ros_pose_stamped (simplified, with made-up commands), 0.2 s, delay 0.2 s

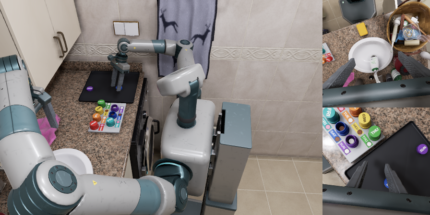R 539 -498 962, 20 28 -94, 80 -60 -1, 51. L 476 216 1300, 0 0 -100, 0 100 0, 128. Base. Camera -9 654 1918, 17 -72 -67, -98 -22 -1
right_pose: {position: {x: 0.5389, y: -0.4976, z: 0.9621}, orientation: {x: -0.882, y: -0.438, z: -0.157, w: 0.081}}
right_gripper: {position: 0.0509}
left_pose: {position: {x: 0.4758, y: 0.2160, z: 1.3004}, orientation: {x: 0.001, y: -1.000, z: 0.000, w: 0.001}}
left_gripper: {position: 0.1280}
base: {forward: 0.0000, left: 0.0000, turn_left: 0.000}

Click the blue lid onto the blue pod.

right_pose: {position: {x: 0.5543, y: -0.5746, z: 0.9372}, orientation: {x: -0.883, y: -0.437, z: -0.155, w: 0.076}}
left_pose: {position: {x: 0.4757, y: 0.2163, z: 1.3004}, orientation: {x: 0.000, y: -1.000, z: 0.000, w: 0.001}}
base: {forward: 0.0001, left: 0.0001, turn_left: 0.000}
